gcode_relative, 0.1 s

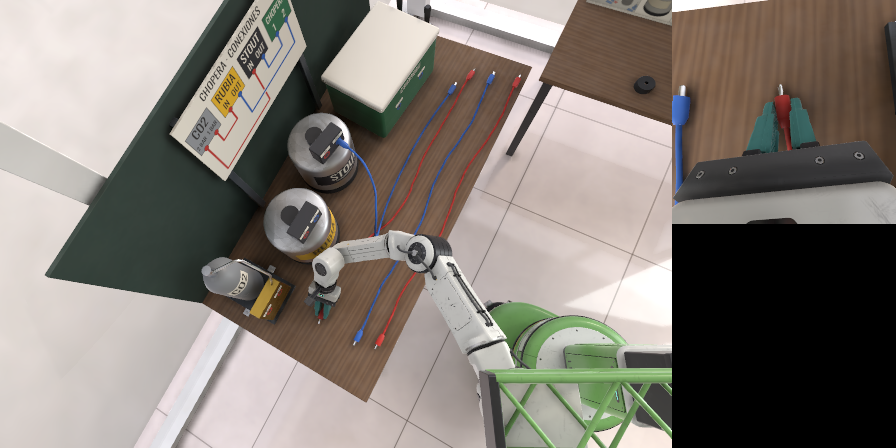R 813 -218 18, 24 60 -77, 93 -37 0, 20. Base. Camera 534 -129 1436, 15 -26 -95, -99 2 -16

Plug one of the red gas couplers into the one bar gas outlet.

G91 G1 X-0.8 Y-0.5 Z0.0 A0.0 B0.0 C0.0 S0.1
